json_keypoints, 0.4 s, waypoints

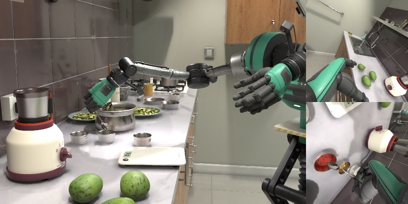R 547 -629 1039, 19 -81 -56, 77 47 -42, 0, tips 18 37 106, 19 53 110, 7 43 69, -10 41 62, -22 40 56. L 441 7 1176, 55 -71 -44, -74 -66 15, 96, tips 15 12 123, 21 -106 124, 4 -106 125, -13 -107 122, -28 -104 102. Camera 1128 585 1318, -58 -80 -19, -81 59 0
{"right": {"points": [524.3, -532.5, 1106.3, 539.0, -634.1, 1043.4, 554.4, -624.7, 1034.9], "thumb": [17.8, 36.7, 105.7], "index": [18.8, 52.6, 109.5], "middle": [6.5, 43.3, 69.3], "ring": [-9.5, 40.9, 61.7], "little": [-21.5, 39.9, 56.1]}, "left": {"points": [375.5, 92.7, 1228.7, 398.3, -31.2, 1185.2, 483.9, 45.1, 1167.5], "thumb": [15.0, 12.0, 123.1], "index": [21.1, -105.6, 124.2], "middle": [4.0, -106.2, 125.3], "ring": [-12.6, -106.9, 121.5], "little": [-28.1, -104.4, 102.2]}}

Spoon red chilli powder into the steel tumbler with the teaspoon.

{"right": {"points": [517.1, -534.8, 1092.3, 556.6, -617.5, 1014.2, 564.7, -602.0, 1004.5], "thumb": [18.2, 40.3, 104.2], "index": [19.8, 46.5, 105.5], "middle": [6.4, 43.8, 68.7], "little": [-20.9, 39.9, 55.6]}, "left": {"points": [375.7, 92.7, 1228.6, 398.5, -31.2, 1185.2, 484.1, 45.1, 1167.5]}}
